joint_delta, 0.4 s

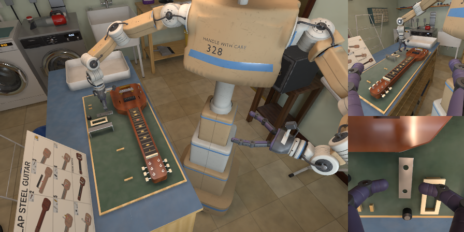R joints 18 71 -41 56 -62 -4 22, 229 -641 62, 0 0 -100, 73 68 0, 42, tips 0 -33 135, 0 25 130. L joints 60 40 -59 70 -73 59 108, 381 127 372, -25 -97 -7, -97 25 0, 126, tips 0 75 146, 0 -74 147. Torso joints 712. Base. Camera 891 78 888, -65 -27 -71, -38 93 -1

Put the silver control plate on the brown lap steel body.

R533456475415514502448496t500506495i500502501
